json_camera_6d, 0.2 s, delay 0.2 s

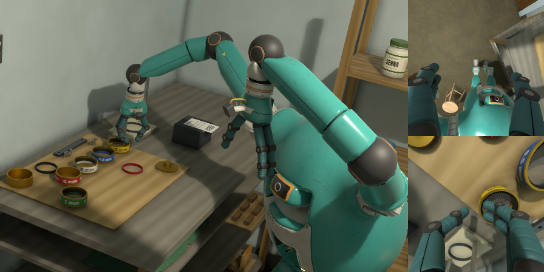R -251 8 2265, -12 90 41, -93 5 -37, 25, tips 0 -21 145, 12 21 146, -12 20 146. L 89 45 1405, -15 91 39, -54 -41 74, 126, tips 0 75 145, 12 -74 147, -12 -74 147. Base. Camera 1774, 15 -91 -39
{"right": {"position": [-0.251, 0.008, 2.265], "rotation": [0.356, 0.427, -0.831, -0.927, 0.048, -0.373], "gripper": 0.025, "thumb": [0.000, -0.021, 0.145], "index": [0.012, 0.021, 0.146], "middle": [-0.012, 0.020, 0.146]}, "left": {"position": [0.089, 0.045, 1.405], "rotation": [-0.829, 0.093, -0.551, -0.537, -0.406, 0.739], "gripper": 0.126, "thumb": [0.000, 0.075, 0.145], "index": [0.012, -0.074, 0.147], "middle": [-0.012, -0.074, 0.147]}, "base": [0.000, 0.000, 0.000]}

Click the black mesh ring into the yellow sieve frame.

{"right": {"position": [-0.251, 0.007, 2.265], "rotation": [0.356, 0.426, -0.831, -0.927, 0.048, -0.373], "gripper": 0.021, "thumb": [0.000, -0.009, 0.145], "index": [0.012, 0.016, 0.146], "middle": [-0.012, 0.045, 0.148]}, "left": {"position": [0.089, 0.045, 1.405], "rotation": [-0.829, 0.093, -0.551, -0.537, -0.406, 0.739], "gripper": 0.126, "thumb": [0.000, 0.075, 0.145], "index": [0.012, -0.074, 0.147], "middle": [-0.012, -0.074, 0.147]}, "base": [0.000, 0.000, 0.000]}
